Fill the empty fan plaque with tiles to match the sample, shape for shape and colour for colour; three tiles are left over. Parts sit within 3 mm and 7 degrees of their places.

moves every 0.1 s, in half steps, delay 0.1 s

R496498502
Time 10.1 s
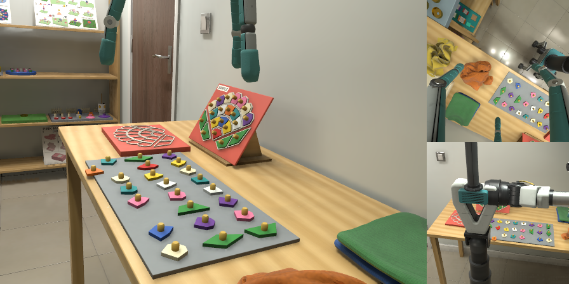C516 R495510347500600500450500586175t500404700i583548700m417548700e417440299

B498504500
B494514500
B489529500
R490490508 B484543500
B480552501
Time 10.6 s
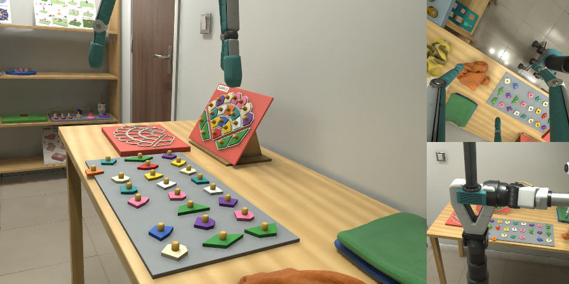C516 R490511351499600501450499586175t500404700i583548700m417548700e412440303

B478557501
B478556500
B480551500
B483542500
B488530500
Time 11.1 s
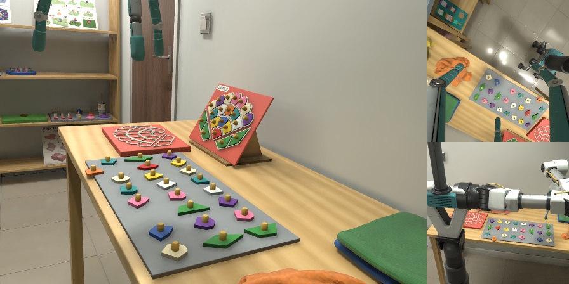C516 R465508373500600499449501586175t500404700i583548700m417548700e389440322

B493516500
hold
hold
hold
hold
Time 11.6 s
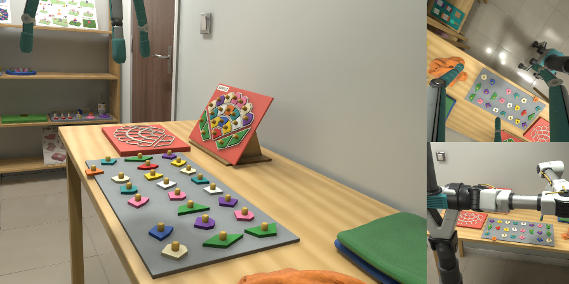C516 R461510375500600500450500586175t500404700i583548700m417548700e382440327

hold
hold
hold
hold
hold
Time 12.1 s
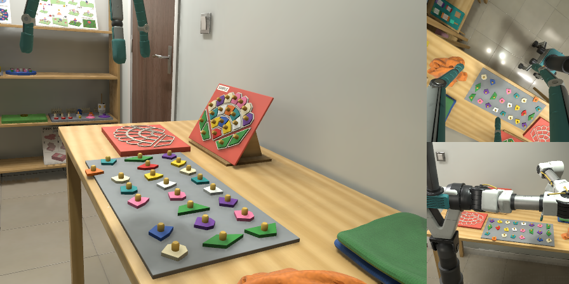C516 R460510375500600500450500586175t500404700i583548700m417548700e382440327

hold
R506506504t500503500i497499500m503499500
R516518506500498500500t500509500i492496500m508496500
R536536511500496500500t500512500i490494500m510494500
R552552515500494500500t500511500i491494500m509494500
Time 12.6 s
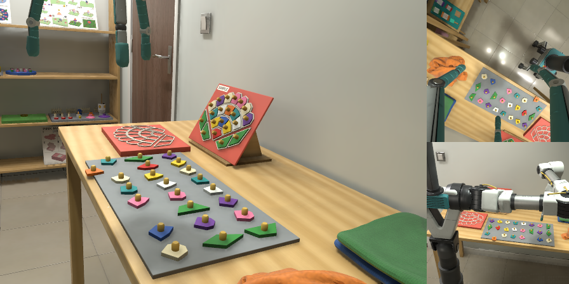C516 R462511376500600500449500586166t500410700i577545700m423545700e383440328

R570568521500492498500t500511500i491494500m509494500
R585580524500492498500t500511500i490495500m510495500
R591588526500492498500t500511500i490495500m510495500
R593590528500492498500t500511500i490495500m510495500
R593590528500492498500t500511500i491494500m509494500
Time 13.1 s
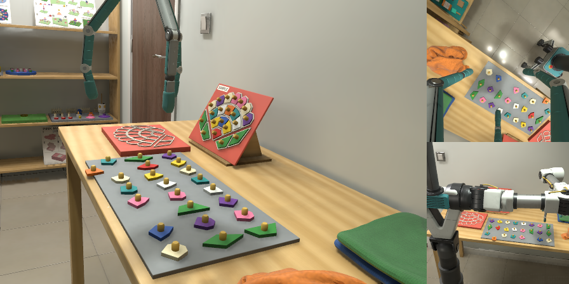C516 R478526380499600500445499583131t500429700i562536700m438536700e396446333

R593592528498492498500t500511500i491494500m509494500
R591594526498492498500t500511500i490494500m510494500
R587596526500492498500t500511500i490494500m510494500
R581602524500492498500t500511500i490494500m510494500
R572606523500492496500t500512500i490494500m510494500
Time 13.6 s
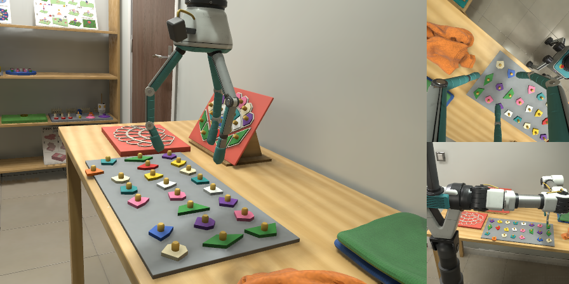C516 R495544385499600500440499580099t500445700i549528700m451528700e413458345

R560614519498492496500t500512500i490494500m510494500e553560569
R546618515498492496500t500512500i490494500m510494500e545556565
R530608509t500512500i489494500m511494500e535548555
R514592506500496498500t500512500i489494500m511494500
R504566502t500513500i489494500m511494500
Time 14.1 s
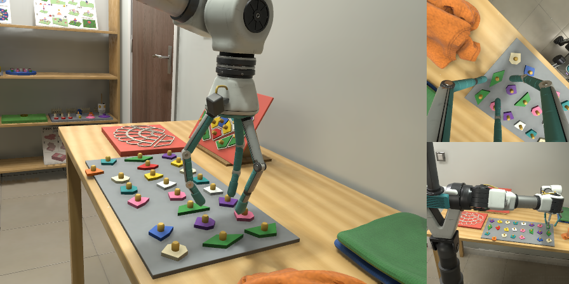C516 R508569388499600500436500577058t500466700i531518700m469518700e423469358

R498542502t500513500i489494500m511494500
R496520500t500506500i489494500m511494500
Rt500510497i488493496m512493496
R496500500t500503500i498499500m502499500
Rt500504499i495497499m505497499
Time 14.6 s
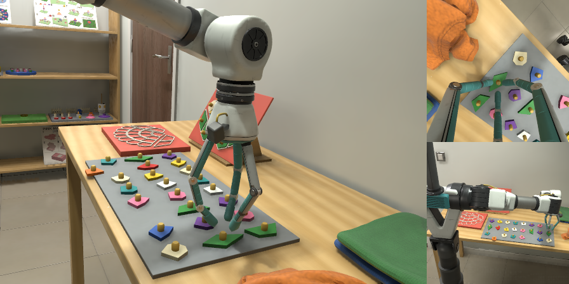C516 R509577389500600500436500576020t500483698i514508698m486508698e425473362

Rt500511497i485491495m515491495
Rt500502499i497498499m503498499
Rt500496502i505503502m495503502
Rt500492503
R494494502
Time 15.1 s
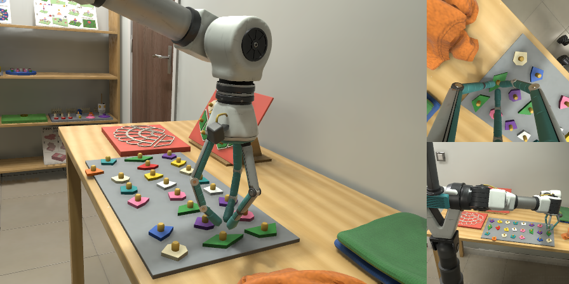C516 R509577389500600500436500577016t500484699i512507698m488507698e425473362

R494492502
hold
R494494502
hold
hold
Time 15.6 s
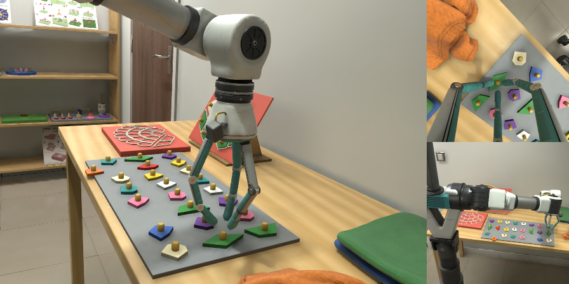C516 R508577389500600500436500577022t500483699i515509700m485509700e425473361

hold
R498502500
R498506500
R498516502
R498522502
R498526502
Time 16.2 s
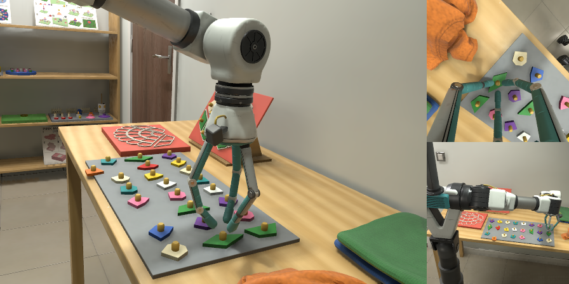C516 R508578389500600500436500577022t500483699i515509700m485509700e425474362

R498524500
R496518500
R496512500
hold
hold
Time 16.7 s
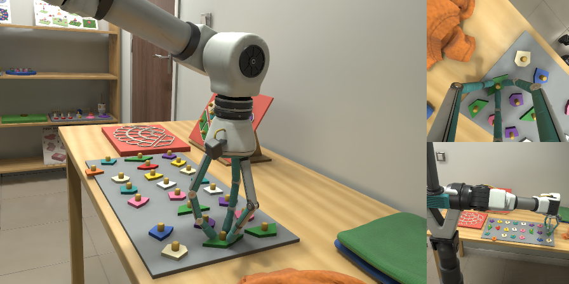C516 R508583389500600500436500577022t500483699i515509700m485509700e425476363

hold
Rt500503500i498499500m502499500
Rt500505500i496497500m504497500
Rt500505500
Rt500505500i496498500m504497500
Rt500505500i495498500m505498500
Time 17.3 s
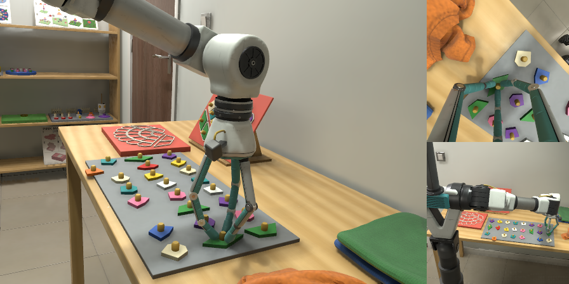C516 R508583389500600500436500577013t500488699i511506700m489506700e425476364

Rt500505500i495498500m505498500
R496496502t500502499i497498499m503498499
R496490502t500506497i492495496m508495496
R496482502t500510496i487492494m513492494
R498468500t500511496i486492494m514492494
R498458500
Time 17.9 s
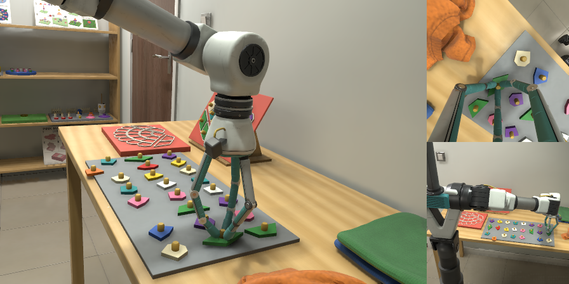C516 R508582389500600500436500577008t500490699i509505699m491505699e425476363

R496462500m514492494
R496470502
hold
R498488502
hold
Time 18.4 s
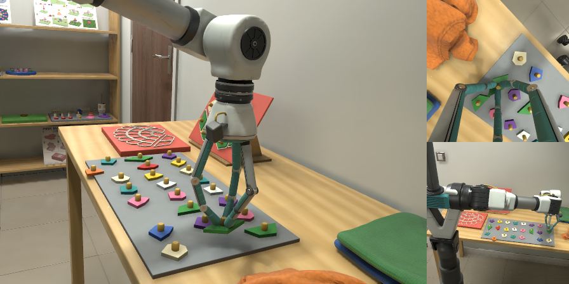C516 R508577389500600500436500577008t500490699i509505699m491505699e425473361

hold
hold
hold
R496488502500506500500
R494478506500514498500
R490468520500528498500
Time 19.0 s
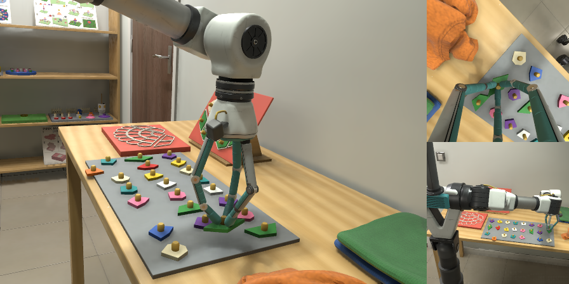C516 R508576389500600500437500577008t500490699i509505699m491505699e425473361

R485462538498538500500
R479466560500546500500
R474472579500548500500
R470482589500550500500
R468486593500550500500e514506520
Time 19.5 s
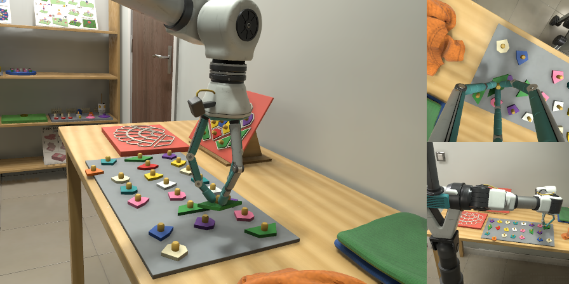C516 R506570399501600500460500592008t500490699i509505699m491505699e424472360

R466492595500550502500
R468494597500550500500
R468496597500550500500
R468496597500550500500
R466496597502550500500
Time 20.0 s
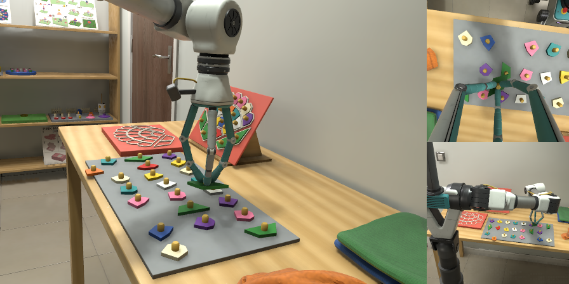C516 R499569418500600499494501600008t500490699i509505699m491505699e427473364

R468498597502550500500
R466498595500552500500
R468498595500552500500
R468496597500550500500e519518546
R468496595500550500500e519516548
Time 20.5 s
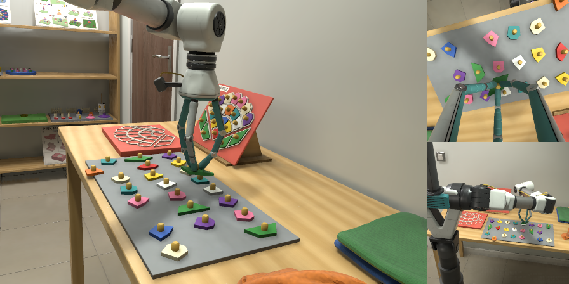C516 R493569437500600500530500595008t500490699i509505699m491505699e430478371

R468496595500550500500
R468498595500550500500
R468498597500550500500
R468496595500550500500
R468496595502550500500
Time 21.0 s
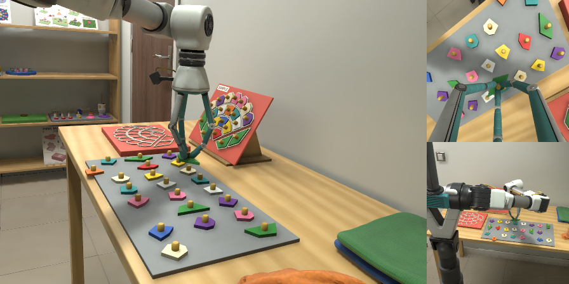C516 R488569454500600499558501582008t500490699i509505699m491505699e433482382

R468496595500550500500
R468498595500550500500
R468498597500550500500e511520568
R468498597500550500500
R468496595500550498500
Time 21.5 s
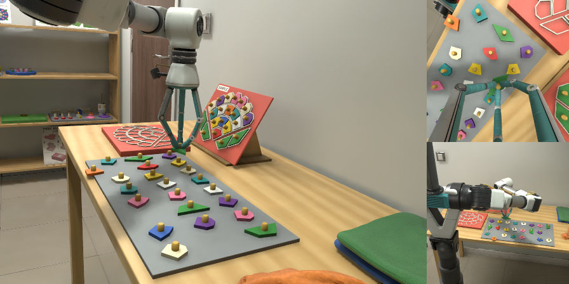C516 R481569475499600500584501554008t500490699i509505699m491505699e436487395

R468496595500550498500
R468496595500550498500
R468496597502550500500
R468496595502550500500
R468498595500550500500
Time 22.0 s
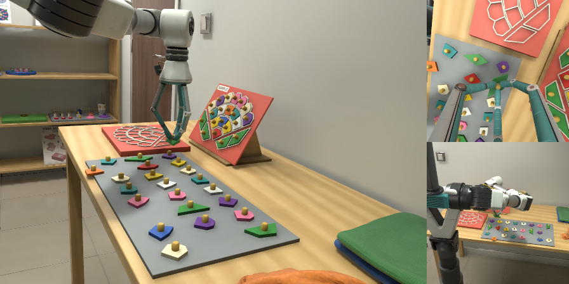C516 R475569495499600500598501521008t500490699i509505699m491505699e437491410

R468498595500550498500e494514582
R468500597500550498500e492510586
R468500595500550498500i486491494m513491494
R466506595500548500500
R468510591500544500500
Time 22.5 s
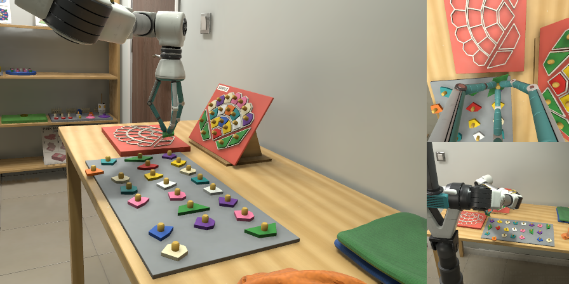C516 R469569514499600500599500486008t500490699i509505699m491505699e435494427

R472516579502534498500
R477522560502524498500
R485522536
R492518518
R496510506
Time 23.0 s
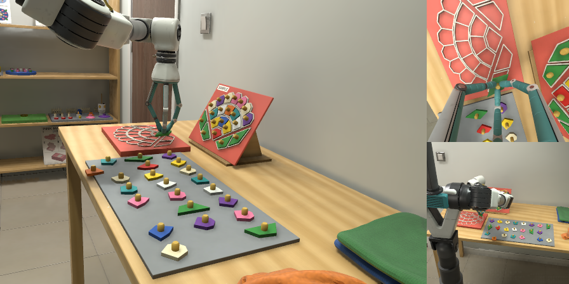C516 R465573527500600500594500467008t500490699i509505699m491505699e431497441

R498504502
R498500502500500500500
hold
hold
hold
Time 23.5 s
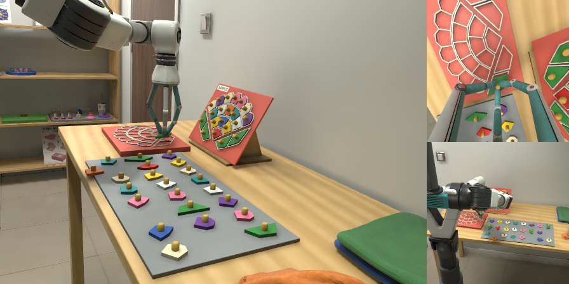C516 R465575528500600500594501466008t500490699i509505699m491505699e430498442

R498502500
R498508500500502500500
R498516498
R498522500
R498522498
R498520500
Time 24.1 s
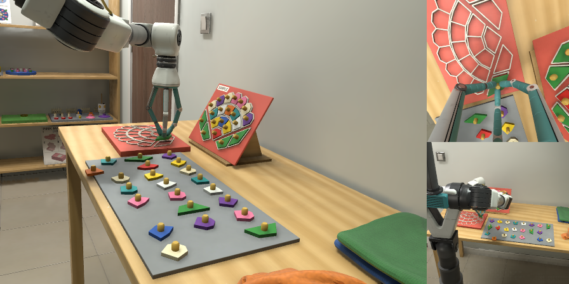C516 R465577528499600500594501465008t500490699i509505699m491505699e430499442

R496514500
R496510500
R496506500
R498504500
hold
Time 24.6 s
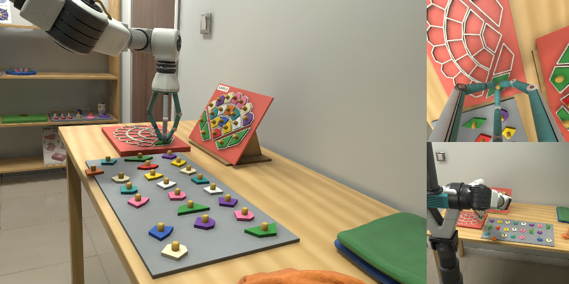C516 R465580527499600500594501465008t500490699i509505699m491505699e429500443

hold
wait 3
Rt500505498i493496497m507496497
Rt500501500i500500501m500500501
Rt500499500i501500500m499500500
Rt500498500i501501500m499501500
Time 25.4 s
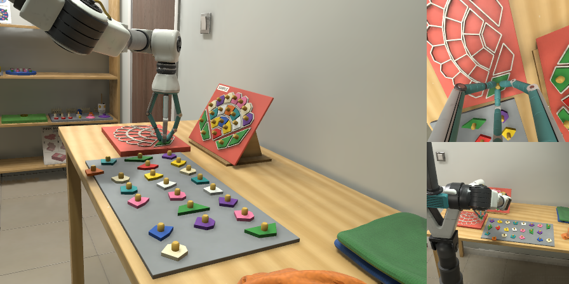C516 R465581528499600500594501465010t500489699i510506700m490505700e428500443

Ri502501499m498501499
Rt500497500i502501500m498501500
Rt500495500i504503500m496503500
hold
hold
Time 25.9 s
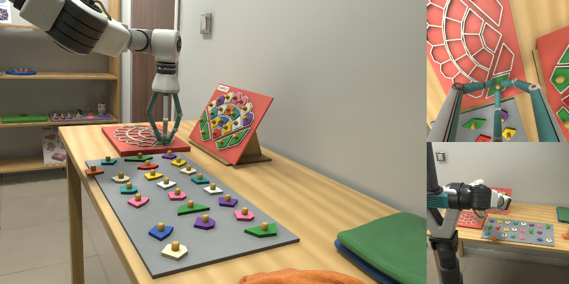C516 R465581527499600500594501465019t500484699i514508700m486508700e428500443

hold
R498490500
R498478500498500498500
R502460490e514482488
R509446472e521478470
R521442444e529478443
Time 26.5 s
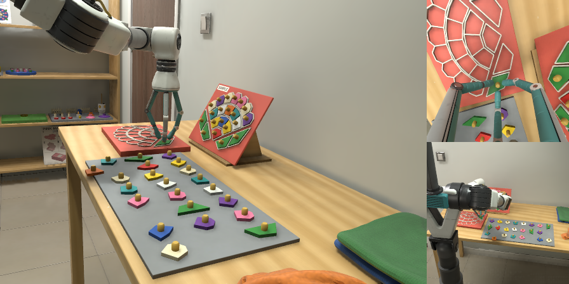C516 R465579527500600500594500465022t500483699i515509700m485509700e429499443

R534448415e528482421
R546462393e526486405
R550476381e520488400
R552486377e514488400
R553492375
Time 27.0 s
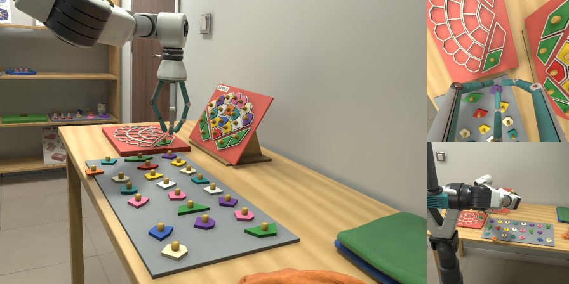C516 R473570511500600500594499465022t500483699i515509700m485509700e435496427

R553496375
R553498375
R553498375
R551498375
R551504375e494480420
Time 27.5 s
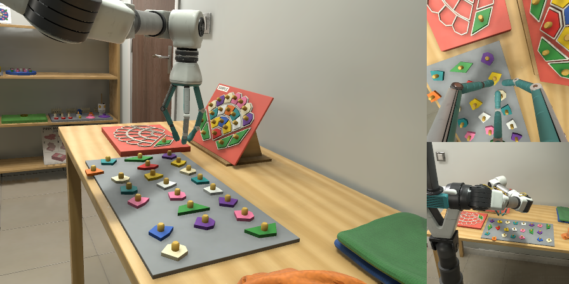C516 R484569485500600500594500465022t500483699i515509700m485509700e435493407

R551514375e492480426
R548524389
R536538413
R521542446
R509538472
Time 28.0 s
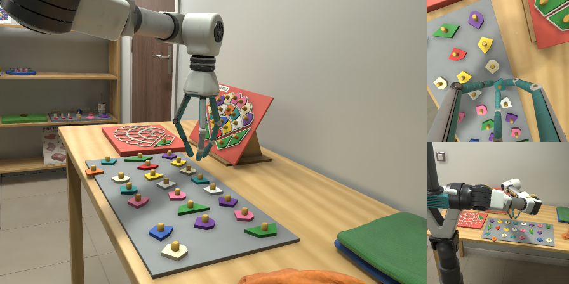C516 R495573462500600500594500465022t500483699i515509700m485509700e434490393

R502524488
R498512498
hold
hold
hold
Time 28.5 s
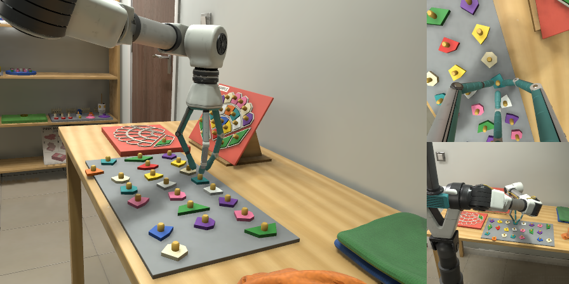C516 R496578458500600500594500465022t500483699i515509700m485509700e433492392

hold
R498502500
R498508500
R498518500
R498522500
R498520500
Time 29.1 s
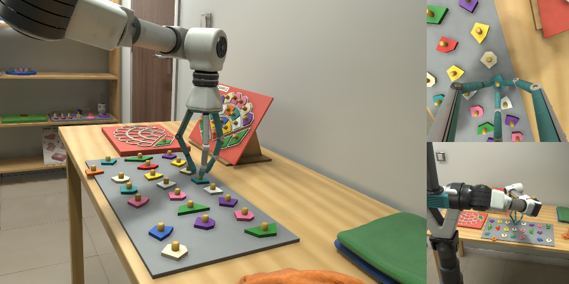C516 R496580458500600499594500465022t500483699i515509700m485509700e433493393

R498514502
hold
hold
hold
Rt500502500i497498500m503499500
Rt500505500i495497500m505497500
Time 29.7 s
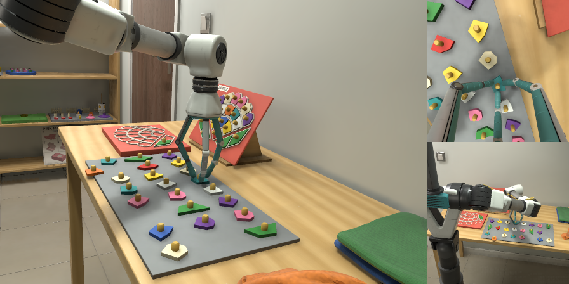C516 R496583458500600500594500465022t500483699i515509700m485509700e432494394

hold
Rt500505500i495497500m504497500
Rt500505500i495497500m505497500
Rt500501500i495497500
Rt500503499i495497498m505497498
Rt500507497i490494495m510494495
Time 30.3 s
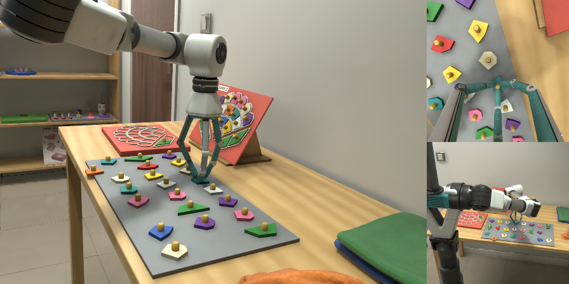C516 R496583458500600500594500465010t500488700i509506701m490506701e432494394

Rt500512495i486492493m514492493
R496498500
R496496500
R496490500
R498480500t500510497
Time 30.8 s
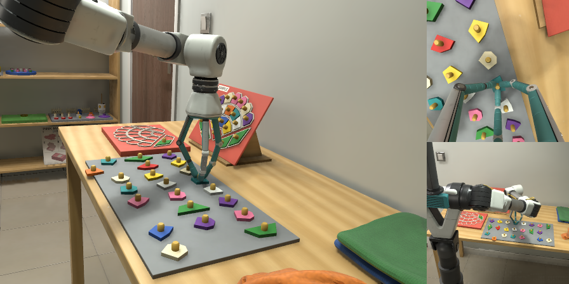C516 R496583458500600500594500465008t500489699i508505699m491505699e432494394

R498468500
R498460502
R498462502
R496472502
R496484500
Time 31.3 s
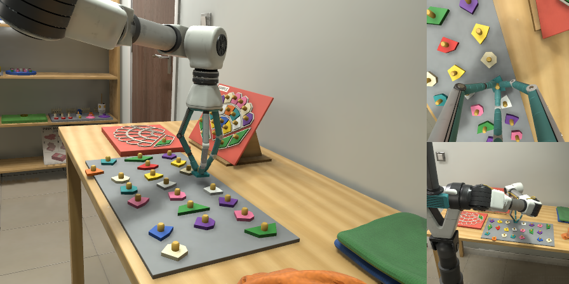C516 R496578458500600500594500465008t500489699i508505699m491505699e433492392

hold
R498494500
hold
hold
hold
R496494500502494500500
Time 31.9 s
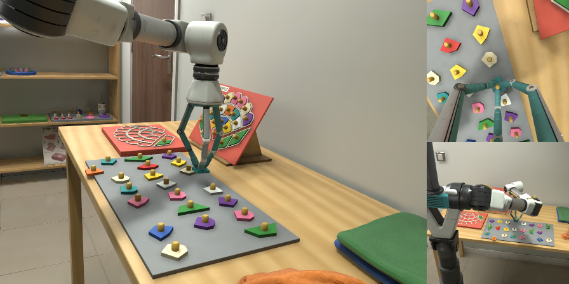C516 R496576458500600500594500465008t500489699i508505699m491505699e433492392

R496488502502486500500
R496480502502472500500
R494474506500460500500
R488472514500452500500
R484474524500450500500e510484506
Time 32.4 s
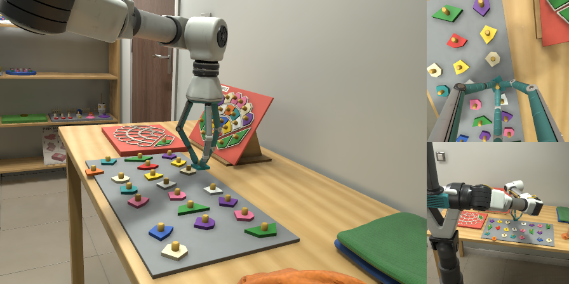C516 R496574459500600500598500480008t500489699i508505699m491505699e433491391

R481478530500448500500
R479482534500448500500
R477486536500448500500
R475486537500448500500
R475490537500448500500
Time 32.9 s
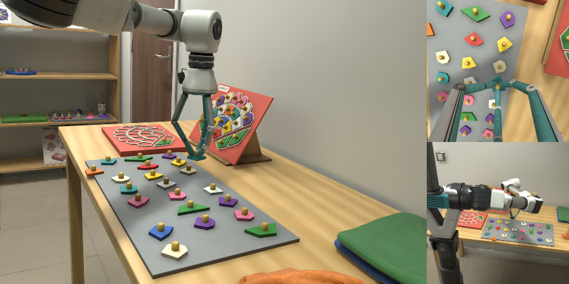C516 R493570465500600501599500517008t500489699i508505699m491505699e435488392

R477490536500450500500
R477492536500450500500
R477492538500450500500
R475494539500448500500
R475496539500448500500
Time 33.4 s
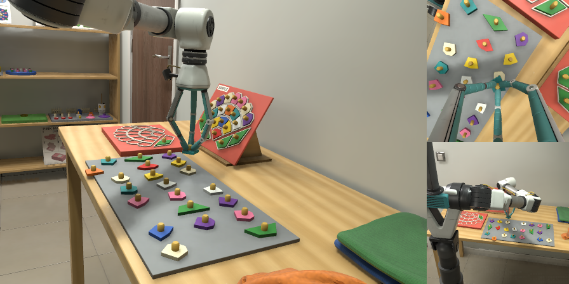C516 R488569472500600501586500550008t500489699i508505699m491505699e436488396

R475496537500448500500
R477496536500448500500e508494522
R477496536500448500500e508492522
R477496536500448500500i488491494m513491494
R475498537500450500500
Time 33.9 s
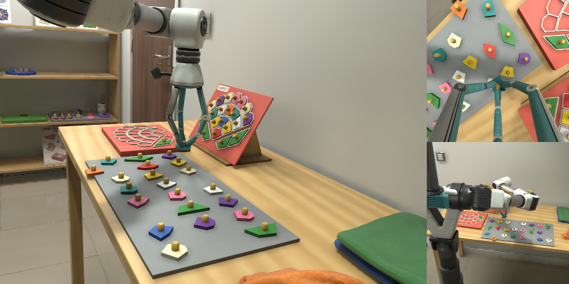C516 R484569479499600500565500576008t500489699i508505699m491505699e437487400

R475498537500450500500
R475498539500450500500
R477496538500448500500
R477498538500448500500
R477498536500448500500
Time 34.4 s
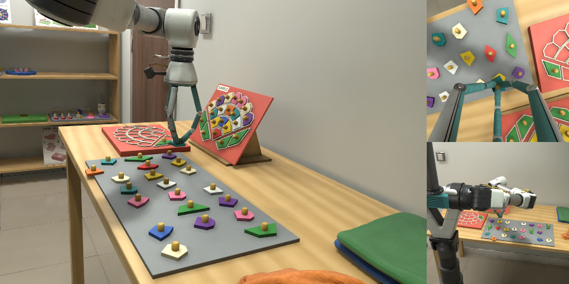C516 R479569487499600500531500595008t500489699i508504699m491505699e438487405

R475498539500448500500
R475496537500448500500
R475496539500448500500
R475496537500450498500
R477496536500450498500
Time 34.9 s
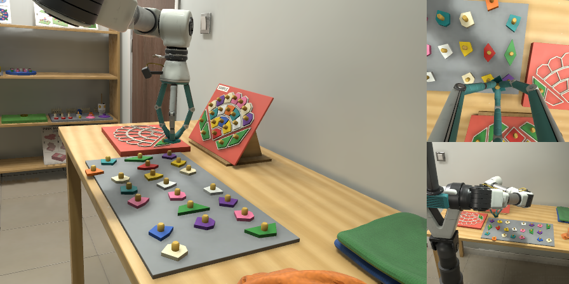C516 R475569494499600500495500600008t500489699i508504699m491505699e439487410

R477498536500450500500e505492526
R477498538500448500500e505490528
R477498538500448500500
R475496537500448500500
R475498537500448500500
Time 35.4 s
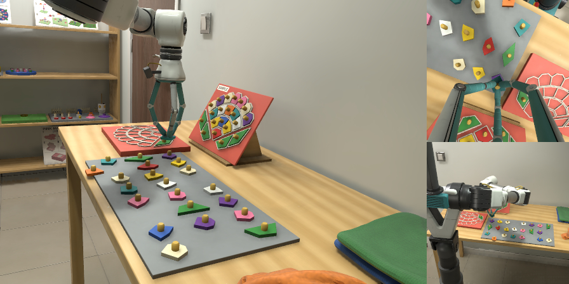C516 R471569501500600500463500593008t500489699i508504699m491505699e440486416

R475498537500450500500
R477498536500450500500
R477496538500448500500
R477496536500448500500
R475496539500448500500
